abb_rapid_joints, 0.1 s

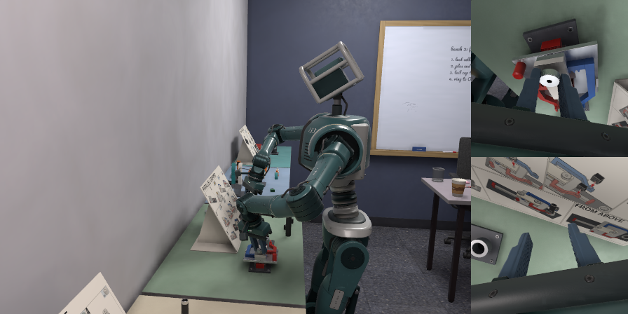R joints 80 50 -106 128 -126 70 55, 380 -160 126, 27 7 -96, 50 -86 8, 49. L joints 46 65 -75 119 -95 68 -73, 297 203 81, -21 -35 -91, 85 -52 0, 25. Torso joints 495. Base. Camera 220 1674 703, 11 -98 -19, -99 -12 1
T_ROB_R: MoveAbsJ [80.5,50.4,-106.5,127.8,-126.0,69.6,54.9], vmax, fine, tool0;
T_ROB_R: g_MoveTo 48.6;
T_ROB_L: MoveAbsJ [45.7,65.0,-75.1,119.1,-95.1,68.3,-73.4], vmax, fine, tool0;
T_ROB_L: g_MoveTo 24.7;
Set_torso [494.5];
Set_base [0.0,0.0,0.0];

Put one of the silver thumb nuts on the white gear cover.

T_ROB_R: MoveAbsJ [80.4,50.3,-106.5,127.6,-126.0,69.6,54.9], vmax, fine, tool0;
T_ROB_L: MoveAbsJ [45.8,65.2,-74.9,119.1,-94.4,68.3,-73.7], vmax, fine, tool0;
T_ROB_L: g_MoveTo 39.7;
Set_base [-0.2,0.0,0.0];
